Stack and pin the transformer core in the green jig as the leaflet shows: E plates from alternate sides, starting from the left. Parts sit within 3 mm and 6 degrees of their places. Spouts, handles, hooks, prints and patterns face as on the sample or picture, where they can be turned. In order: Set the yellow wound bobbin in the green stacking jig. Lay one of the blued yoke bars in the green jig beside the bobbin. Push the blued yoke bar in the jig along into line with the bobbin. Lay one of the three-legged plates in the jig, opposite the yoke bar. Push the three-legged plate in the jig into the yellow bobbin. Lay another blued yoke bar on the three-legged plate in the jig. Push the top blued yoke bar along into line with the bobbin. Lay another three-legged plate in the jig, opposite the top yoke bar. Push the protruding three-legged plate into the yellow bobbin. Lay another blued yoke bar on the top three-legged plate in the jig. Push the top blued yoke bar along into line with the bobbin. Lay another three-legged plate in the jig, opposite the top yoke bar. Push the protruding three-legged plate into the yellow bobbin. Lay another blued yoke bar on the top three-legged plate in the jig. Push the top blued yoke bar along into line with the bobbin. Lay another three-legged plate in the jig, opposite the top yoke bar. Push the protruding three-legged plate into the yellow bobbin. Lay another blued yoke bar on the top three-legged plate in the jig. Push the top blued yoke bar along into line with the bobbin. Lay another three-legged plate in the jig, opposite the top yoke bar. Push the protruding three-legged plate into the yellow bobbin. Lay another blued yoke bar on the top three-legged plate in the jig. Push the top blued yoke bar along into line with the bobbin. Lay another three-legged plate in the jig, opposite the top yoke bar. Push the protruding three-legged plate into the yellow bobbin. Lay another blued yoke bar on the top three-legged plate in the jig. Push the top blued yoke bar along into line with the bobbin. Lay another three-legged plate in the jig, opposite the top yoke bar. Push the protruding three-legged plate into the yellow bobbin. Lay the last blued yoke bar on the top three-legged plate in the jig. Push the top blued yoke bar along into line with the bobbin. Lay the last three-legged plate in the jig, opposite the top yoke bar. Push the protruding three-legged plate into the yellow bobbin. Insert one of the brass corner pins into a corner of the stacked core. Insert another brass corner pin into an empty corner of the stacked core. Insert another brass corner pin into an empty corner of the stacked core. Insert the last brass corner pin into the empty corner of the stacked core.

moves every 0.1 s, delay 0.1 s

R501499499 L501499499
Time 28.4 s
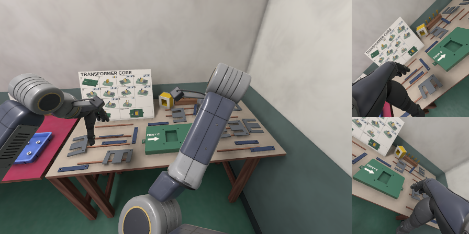C538 R518587345500600500501500600096t515488623i521606624m504606625r487607622l472604602e484585273 L428593346500600500498500400096t515512623i521394624m504394625r487393622l472396602e381587276 E501538

hold
R503497501502501500500
R505492503504502501500e504502506
R508487506505503501500e507503511
R511482509507503501500e510503515
R513478511509504501500e512505516
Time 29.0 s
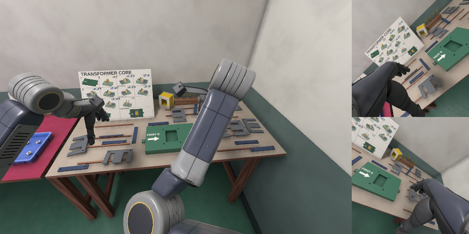C538 R521582349499600508505493600096t515488623i521606624m504606625r487607622l472604602e487585277 L428593346500600500498500400096t515512623i521394624m504394625r487393622l472396602e381587276 E501538

R515474511511505501500e515507518
R516469512513505500500e518508521
R516466512514505500500e521507523
R516465511515505500500e526509524
R515464509515504499500e530510525
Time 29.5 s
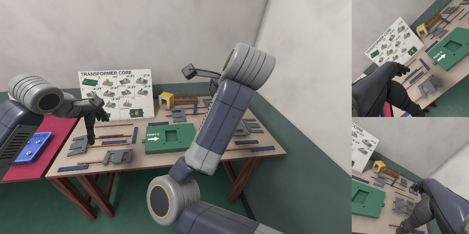C538 R529565357501595531514469594096t515488623i521606624m504606625r487607622l472604602e498589288 L428593346500600500498500400096t515512623i521394624m504394625r487393622l472396602e381587276 E501538

R513465507515503498500e534510525
R511467506515502496500e538510524
R507471506514501495500e541511522
R503477505512499495500e545511520
R500484504509498494500e547510517
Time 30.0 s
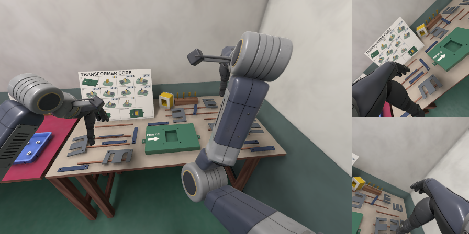C538 R533548361509583554513445582096t515488623i521606624m504606625r487607622l472604602e519595301 L428593346500600500498500400096t515512623i521394624m504394625r487393622l472396602e381587276 E501538

R498493503507497492500e549510513
R496503504504497492500e550511509
R496514505501496492500e552510505
R497524505497496493500e553509501
R501534504494496494500e554509496
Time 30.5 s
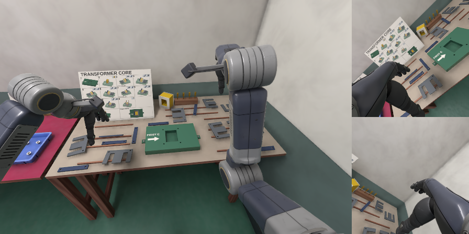C538 R531552365519579559499440580096t515488623i521606624m504606625r487607622l472604602e546600305 L428593346500600500498500400096t515512623i521394624m504394625r487393622l472396602e381587276 E501538

R505542503492496495500e554509492
R510547500489496497500e552508488
R514548497487497499500e548506485
R517548493487498502500e545505481
R519547490486499504500e541505479
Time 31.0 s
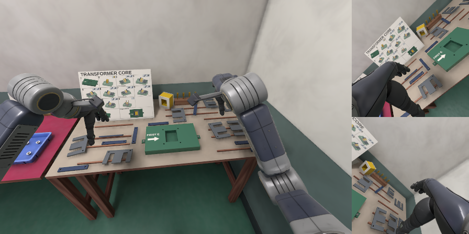C538 R536578364519588543492458590096t515488623i521606624m504606625r487607622l472604602e574604298 L428593346500600500498500400096t515512623i521394624m504394625r487393622l472396602e381587276 E501538

R520545486486500504500e537504478
R519541484486500505500e533503477
R517538482487501506500e528503477
R515535481488502506500e524503478
R513531481488502506500e521502480
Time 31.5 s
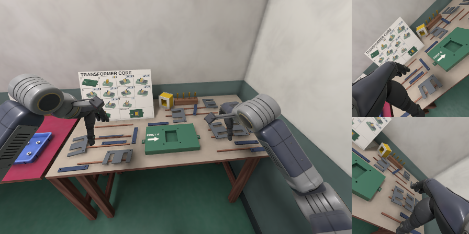C538 R545601355511598519497481598096t515488623i521606624m504606625r487607622l472604602e591606285 L428593346500600500498500400096t515512623i521394624m504394625r487393622l472396602e380587276 E501538

R511527482489502506500e517501482
R509523483490502505500e514501484
R507518484492501505500e511501486
R505514487494501504500e508501489
R503509491496501503500e505500493
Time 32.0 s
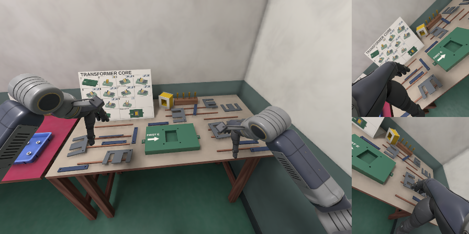C538 R549613346501600503501497600096t515488623i521606624m504606625r487607622l472604602e598607276 L428593346500600500498500400096t515512623i521394624m504394625r487393622l472396602e380587276 E501538

R502505494497501502500e503500496
hold
hold
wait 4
R500499498
hold
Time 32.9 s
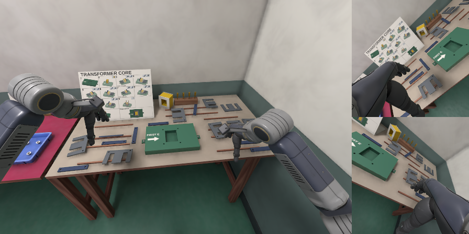C538 R550615344500600500502500600096t515488623i521606624m504606625r487607622l472604602e599607275 L428593346500600500498500400096t515512623i521394624m504394625r487393622l472396602e380587276 E501538

hold
hold
B503500501
B510499502
B519498504
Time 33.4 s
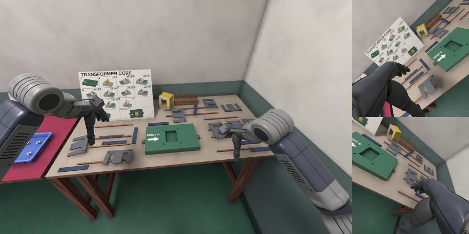C538 R550614344500600500502500600096t515488623i521606624m504606625r487607622l472604602e599607276 L428593346500600500498500400096t515512623i521394624m504394625r487393622l472396602e381587277 E501538

B527497505
B534497507
B540497509
B546496510
B551496510
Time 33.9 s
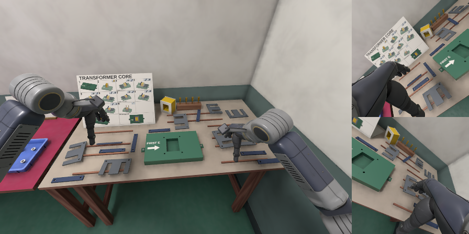C538 R550615344500600500501500600096t515488623i521606624m504606625r487607622l472604602e599607276 L428593346500600500498500400096t515512623i521394624m504394625r487393622l472396602e381587276 E501538

B554496511
B556495512
R500499499 B557495512
B557495512
B555496512
